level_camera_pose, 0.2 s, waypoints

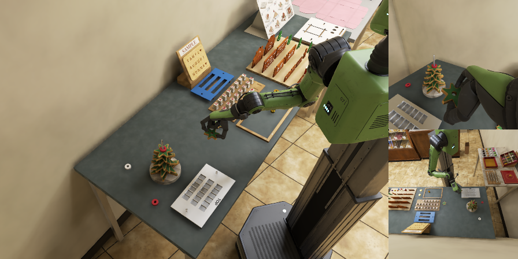R 78 966 802, -28 89 -35, -87 -8 48, 24, tips 18 20 107, 16 73 108, 6 45 64, -10 43 56. Base. Camera 1159, 1 76 65, 100 -1 0
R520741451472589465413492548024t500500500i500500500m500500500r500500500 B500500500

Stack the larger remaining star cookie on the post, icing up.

R507737447473590466415494552009t500503499i500497499m500500503r500499502
